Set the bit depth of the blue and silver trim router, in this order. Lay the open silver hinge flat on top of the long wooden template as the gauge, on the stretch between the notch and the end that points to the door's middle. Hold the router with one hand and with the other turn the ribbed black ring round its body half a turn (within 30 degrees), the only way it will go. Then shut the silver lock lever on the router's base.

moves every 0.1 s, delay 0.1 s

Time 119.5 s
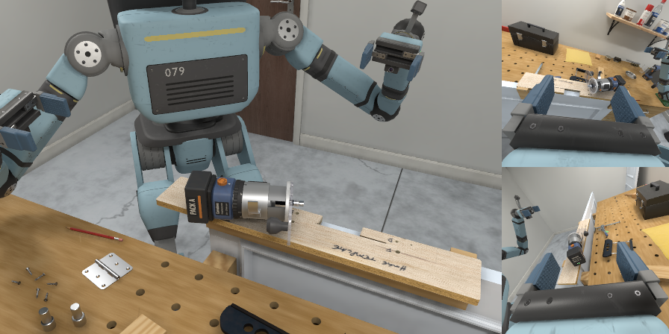C532 R406588421596509474473518405094e325662484 L570580473452514414412490547094e607650576

hold
R500497500 L500497500
R500490500e500490499 L500490500e500490500
R500482500e500482501 L500483500e500482501
R500478501e500478500 L500478501e500478500
R500478501e500479499 L500478501e501479499
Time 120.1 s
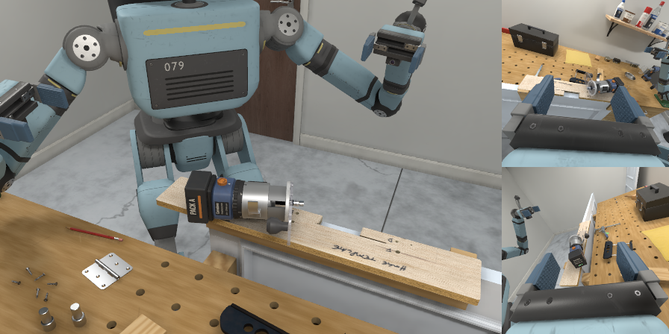C532 R406583421596509474473518405094e324657484 L570574473452514414412490547094e607645576

R500481500e500481500 L500481499e500481500
R500488499e501486503 L500488499e498487502
hold
R500500500
hold
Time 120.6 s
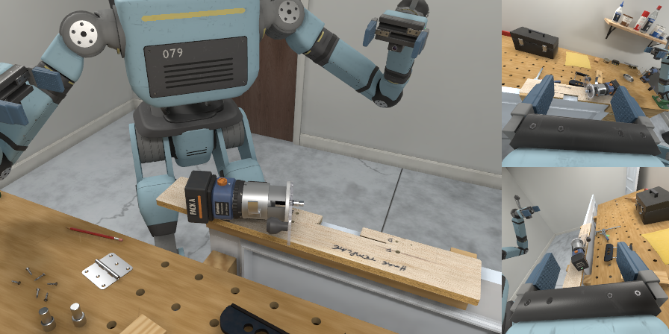C532 R406576421596509474473518405094e325649484 L570568473452514414412490547094e607637576

hold
hold
R501517503502502506491
R503535506504503513482
R503543508505504516500
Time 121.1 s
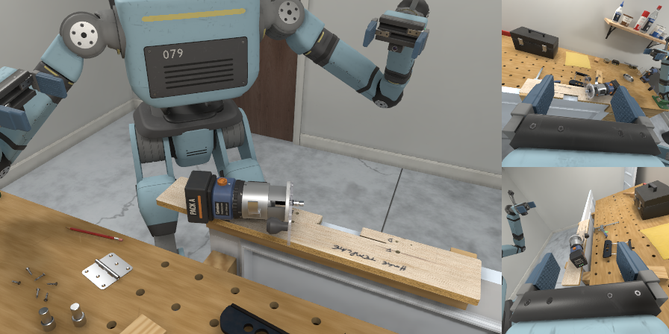C532 R407581422595516473470518406094e323649486 L570568473452514414412490547094e607637576

R502545508506505516478
R502548507506505516500
R502549507506504517491e486494515
R502550506506504517500
R501550506506505517490
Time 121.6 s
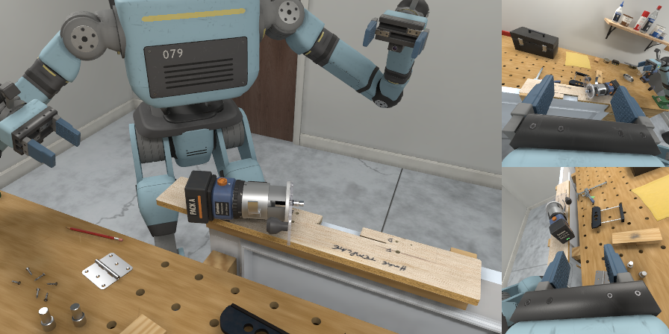C532 R408607426583547469457517411057e313645496 L570568473452514414412490547094e607637576

R500552506506505517500
R500553506505504517491
R500554505505504517500
R499554505506505516500e500501501
R499554504506505515500e503505501
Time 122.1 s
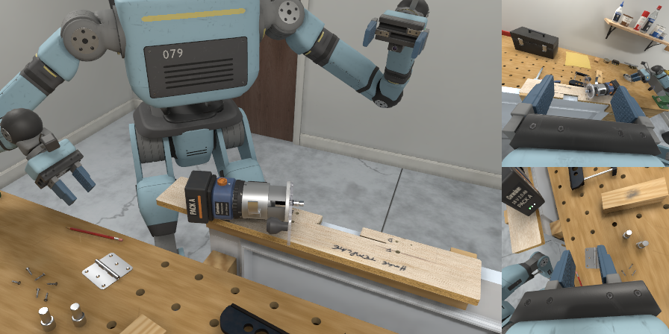C532 R408637429560573468445510417038e308642500 L570568473452514414412490547094e607637576

R499553503505504515500e505506499
R498548502504503514500e507507499
R499542502504503512497
R499536502503503509500
R499528502503502507500
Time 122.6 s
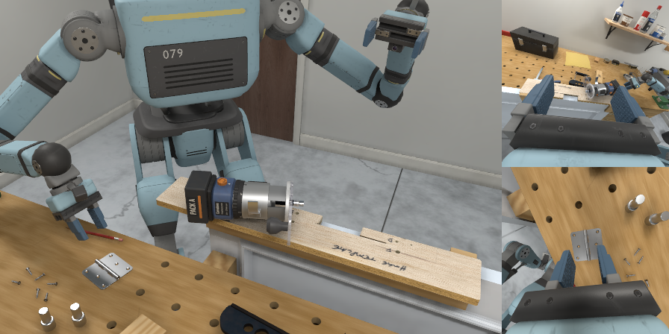C532 R408663430538588472438502422036e311645500 L570568473452514414412490547094e607637576

R499516501502501505500
hold
hold
hold
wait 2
R503513500500500500494
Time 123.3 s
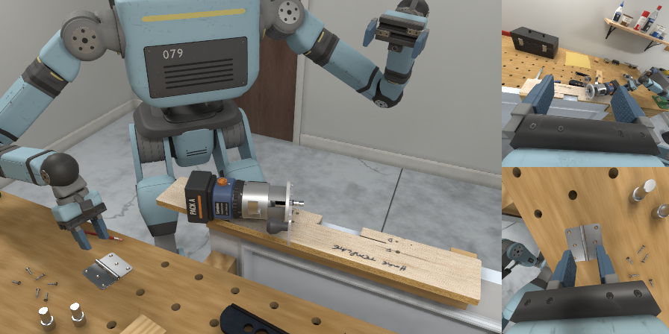C532 R407669430532591473437500423035e313647500 L570568473452514414412490547094e607637576

R505526500
R507530499
R507528497
R507524496
R507519496
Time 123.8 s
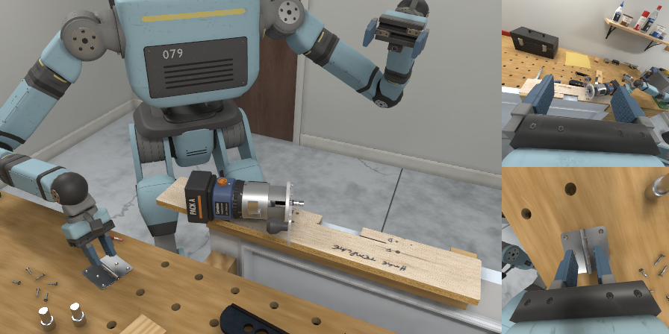C532 R411683430532591473437500423029e316652502 L570568473452514414412490547094e607637576

R506515496
R504511497
R502506498
hold
hold
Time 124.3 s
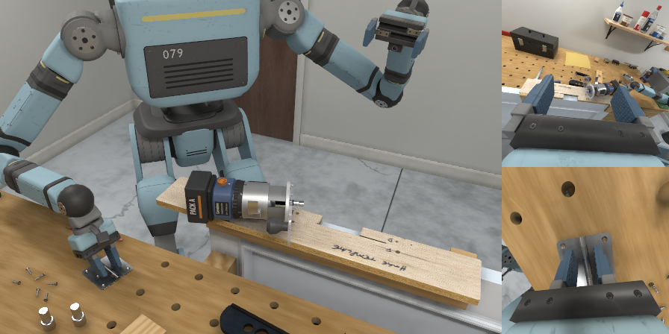C532 R413688428532591473437500422029e320655502 L570567473452514414412490547094e607637576

R500502500500500500471
hold
hold
hold
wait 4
R500490500
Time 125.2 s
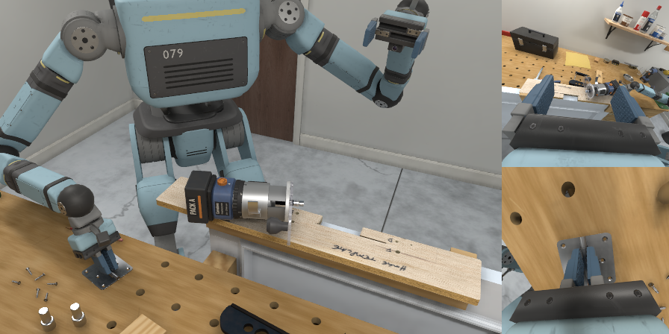C532 R413688428532591473437500423009e320655502 L570568473452514414412490547094e607637576

R500477500
R500467500e498495492
R500463500
R500465500
R500470500
